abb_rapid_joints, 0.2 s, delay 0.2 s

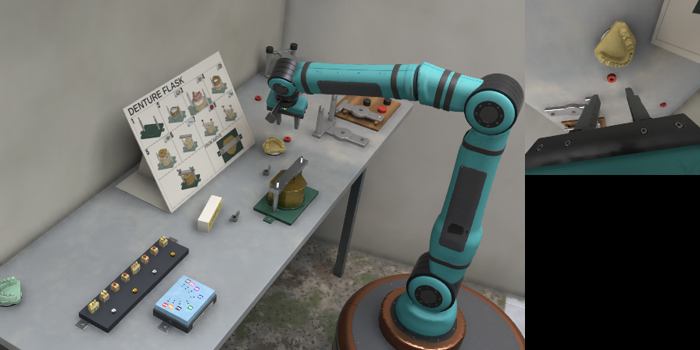R joints -19 -5 110 -27 72 89, 619 91 81, 21 -38 -90, 88 47 1, 46. Camera -508 1388 1142, 55 -59 -59, -69 -72 8
MoveAbsJ [-19.0,-4.5,109.9,-26.7,71.9,89.1], vmax, fine, tool0;
g_MoveTo 45.7;

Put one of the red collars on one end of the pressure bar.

MoveAbsJ [-17.4,-2.3,110.6,-26.6,72.0,95.6], vmax, fine, tool0;
